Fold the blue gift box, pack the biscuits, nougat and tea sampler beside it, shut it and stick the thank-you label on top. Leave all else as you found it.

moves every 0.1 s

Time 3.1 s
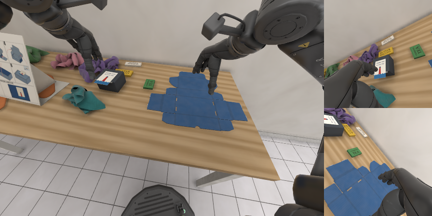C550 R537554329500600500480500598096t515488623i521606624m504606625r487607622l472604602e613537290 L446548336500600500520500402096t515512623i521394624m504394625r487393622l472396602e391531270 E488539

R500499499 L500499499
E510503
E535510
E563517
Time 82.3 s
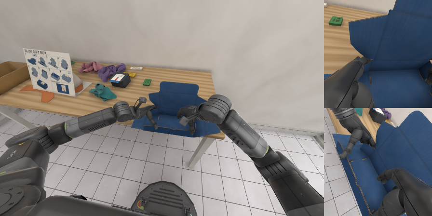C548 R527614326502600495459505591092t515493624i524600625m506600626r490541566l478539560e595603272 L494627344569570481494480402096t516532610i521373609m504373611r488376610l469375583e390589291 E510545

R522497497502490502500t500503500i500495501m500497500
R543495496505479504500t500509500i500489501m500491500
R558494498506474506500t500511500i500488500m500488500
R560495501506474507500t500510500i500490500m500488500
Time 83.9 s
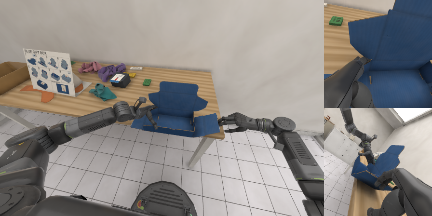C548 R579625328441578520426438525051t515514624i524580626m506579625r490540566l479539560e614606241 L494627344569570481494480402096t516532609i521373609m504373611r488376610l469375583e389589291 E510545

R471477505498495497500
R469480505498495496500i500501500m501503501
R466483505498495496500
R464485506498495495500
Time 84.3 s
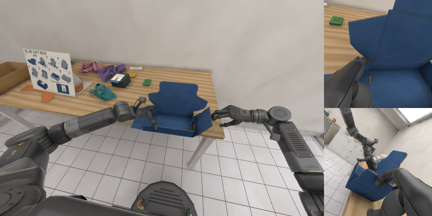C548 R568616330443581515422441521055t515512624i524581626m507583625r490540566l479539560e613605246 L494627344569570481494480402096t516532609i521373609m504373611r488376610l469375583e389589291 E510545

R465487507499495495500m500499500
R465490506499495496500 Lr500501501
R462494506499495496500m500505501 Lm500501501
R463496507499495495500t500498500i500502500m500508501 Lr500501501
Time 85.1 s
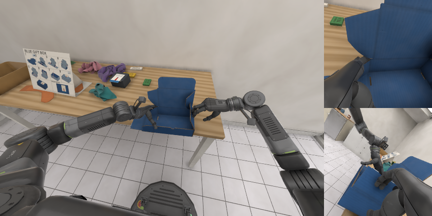C548 R545612335456590507412456515055t515510624i523579625m506581625r490540566l479539560e608601261 L493627344569570482495480402096t516532609i520372608m504374611r488377612l469375583e389589290 E510545

R481512502498500491500t500497500i501509500m500511501
R484514501498500491500i501509500m500509501
R491509501499500494500
Ri500499500m500504500
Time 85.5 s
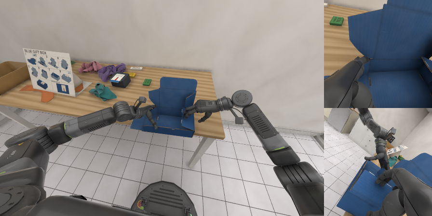C548 R540616336467594505407466516067t515508624i524589625m506591626r490540566l479539560e606601264 L494627344569570481494480402096t516532609i521372608m504374611r488377612l469375583e390589290 E510545

Rm500501500
Ri500497500m500498500
Rm500496500
R500499499m500495500
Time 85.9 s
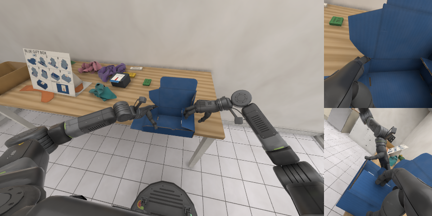C548 R540617336467594505407466516066t515507624i524586625m506590626r490540566l479539560e605601264 L494627344569570481494480402096t516532609i521372608m504374611r488377612l469375583e389589290 E510545

Rm500496500
R497503501500500497500t500499500i500501500m500498500r499500500
R492510504499499491500
R490514506498499489500t500502500i500499500m500499500
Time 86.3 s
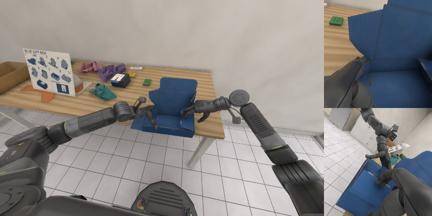C548 R539618337472596505406471516064t515507624i524587625m506586625r490540566l479539560e604601266 L494627344569570481494480402096t516532609i521372608m504374611r488377612l469375583e389589291 E510545

R493511504498499491500t501509500i499495500m500496500r500500498l500500499
R496507501499500494500t501518499i499490500m500492499r500500497l500500497
R498505500499500495500t502529495i499484498m499486497
R498505499499500495500i499487498m499486497r500500497l501500497
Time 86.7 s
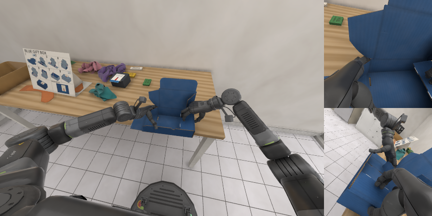C548 R537622338481598503403481516045t515518624i523577625m506578624r490540564l479539557e603599269 L494627344569570481494479402096t517532610i521372608m504374611r488377612l469375583e390589291 E510545

R497506499499500495500t501513498i500495500m500495500r500500497
R496505499499500495500t501505499i500501500m500502501l501501498
R496506499499499495500t500501500i500504501m500505502r500501497l500500498
R496507499499499495500t501506499i500501500m500502500l500500498
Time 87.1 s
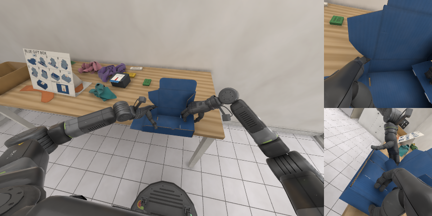C548 R537623338488599502402488516040t515520624i523574625m506575624r490540560l479540554e602598271 L493627344569570481495479402096t517532609i520372608m504374611r488377612l469375583e389589291 E510545

R497507499499500495500t500501500i500502500m500502500r500501497l500501498
R499505499499500495500t500499500i500503500m500502500r500501499l500501500
R500505499499500495500m500502501r500501502l500500502
R501505499499500496500t501506500i500496500m500496501r500500503
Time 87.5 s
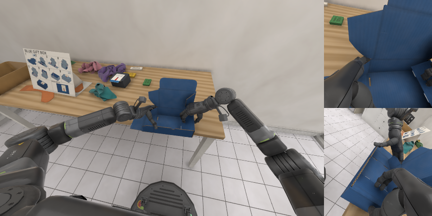C548 R537625338495600501401495516045t515518624i523577625m506578624r490541559l478541554e601597273 L494627344569569481494479402096t517532609i520372608m504374611r488377612l469375583e390589291 E510545

R502504499499500497500l501499502
R503503499499500497500r500500502
R504503499499500497500t500506499m500496499l501500501
R504504498t500506499i500497500m500496499r500500501l500500501
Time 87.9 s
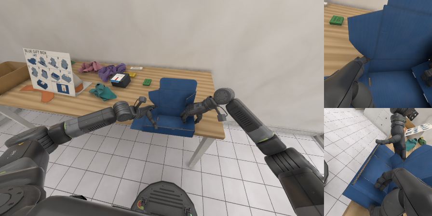C548 R538627338499600500401499516038t515522624i523574625m506575625r490541562l479540556e601597273 L494627344569569481494479402096t517532609i520372608m504374611r488377612l469375583e390589291 E510545

R504504498m500496499
R504503499i500496500m500496500
R503501499i500496500m500496500
Rt500504500i500496500
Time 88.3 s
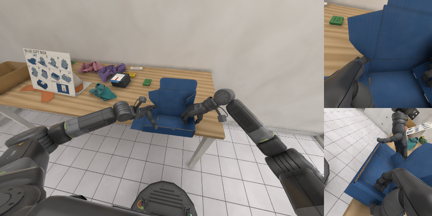C548 R539628337500600500401500516032t515524623i523571625m506572625r490541562l478540556e602597272 L494627344569569481494479402096t517532609i520372608m504374611r488377612l469375583e390589291 E510545

Rt500505499i500496499m500496499
Rt500507499i500495499m500496499
Rt501509499i500495499m500495499r500500499l501500499
Rt501509498i500495499
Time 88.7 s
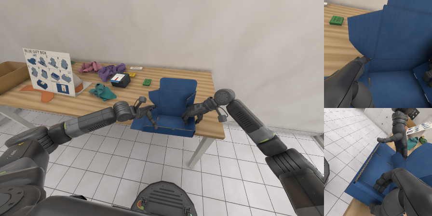C548 R539628337500600500401500516028t515526624i523569625m506569624r490541562l479540556e602597272 L494627344569570481494479402096t517532609i520372608m504374611r488377612l469375583e390589291 E510545

Rt501511498i499495499m500495499
Rt501512497i499494499m500495499r500500499
Rt501513497m500495499l500501499
Rt501514497i500494499m500495499
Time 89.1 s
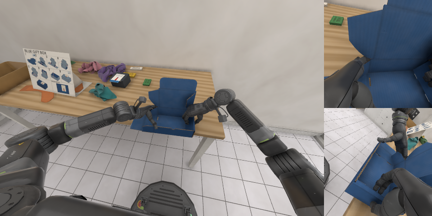C548 R539628337500600500401500516022t515528623i523565624m506566624r490541561l479540555e602597272 L494627344569570481495479402096t517532609i520372608m504374611r488377612l469375583e390589291 E510545

Rt501515497i500494499m500495499r500501499
Rt502516495i500493498m500495498l500500499
Rt502518495i499493498m500494498r500500499
Rt502519494i499493498m500494498
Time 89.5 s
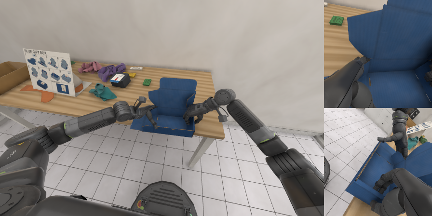C548 R540628337500600500401500516016t515531623i523561624m506562623r490542560l479541554e602597272 L493627344569570481495479402096t517532609i520372608m504374611r488377612l469375583e389589290 E510545

Rt502519494r499500499l500500499
Rt502520493i499494499m500495499r499501498
Rt502521493i499494499m500495499l500501499
Rt502518494r500501498l500501498
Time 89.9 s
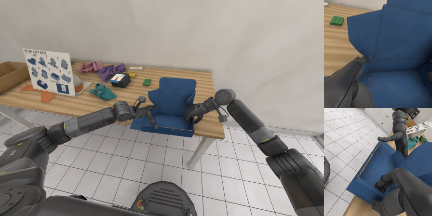C548 R540628337500600500401500516008t515535623i522558624m506558623r490542558l478541553e602597272 L493627344569570482495479402096t516532609i520372608m504374611r488377612l469375583e389588290 E510545

Rt501512497i500498500m500499500r500501498
Rt501507498i501501500m500502501
Rt501504499i501503501m500504501
Rt500502500i500503501
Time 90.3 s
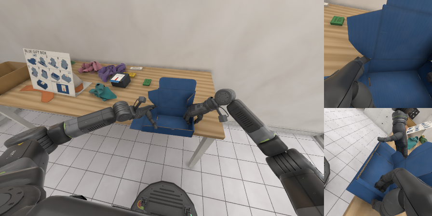C548 R540628337500600500401500516011t515534623i523559624m506560624r490543556l478542551e602597272 L493627344569570482495479402096t516532609i520372608m504373611r488377612l469375583e389589290 E510545

R497500499500499500500t500501500i500502501m500503501
R498500499t500501500i500501500r500499502l501499502
Rt501501500i500501500r500499503l501499503
Rt501501500i500501500r500499504l501499503
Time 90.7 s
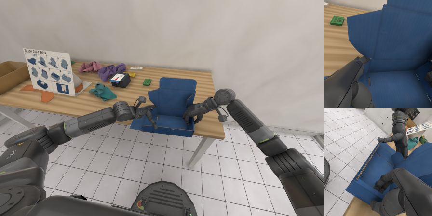C548 R540628337500600500401500516017t515531624i523562625m506563625r490542558l479541553e602597272 L493627344569570482495479402096t516532609i520372608m504373611r488377612l469375583e390589290 E510545

Rm500501500r500499503l500499503
Rt500501499r500499503
Rl500499502
Rt500503499r500500502
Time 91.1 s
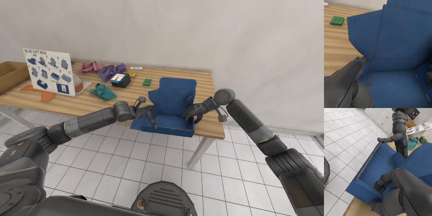C548 R539628337500600500401500516020t515529624i523563625m506564625r490541562l478539556e602597272 L493627344569570482495479402096t516532609i520372608m504373611r488377612l469375583e390589290 E510545

Rt501507499i500498500m500498500
Rt501512497i500496499m500496499r500500498l501501498
R501499497499500496500t501514496i499494498m500495498
R502499495498499491500r500500497l501501498
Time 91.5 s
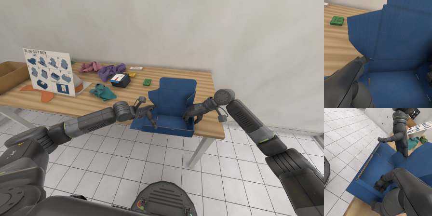C548 R540628337502600499401502516014t515532624i523561625m506562624r490541561l479540555e602597273 L493627344569570482495479402096t516532609i520372608m504374611r488377612l469375583e389589290 E510545

R501499495499499492500t503521493i499491497m499492497r500500497l500500498
Rt504528488i498487495m499488495l500500498
Ri498488495r500501497l500501498
Rt504526488i498488496m500490496l500501498
